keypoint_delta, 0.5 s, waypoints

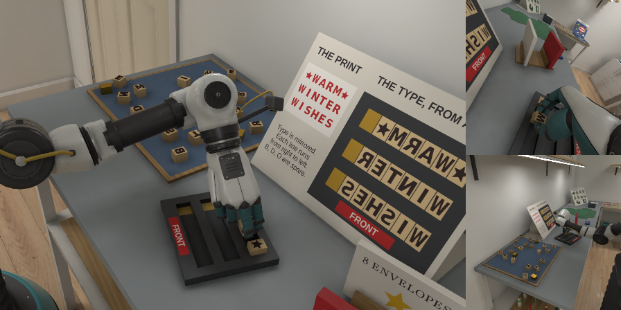R 60 593 597, 15 99 5, 26 1 -96, 17, tips 16 30 124, 24 61 126, 6 63 125, -10 43 56, -22 42 51. Base. Camera 635, 4 60 80, 100 -6 0

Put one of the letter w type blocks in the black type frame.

R516507505473502477465502506t502515496i499492497m499494497r500500500l500500500 B500500500
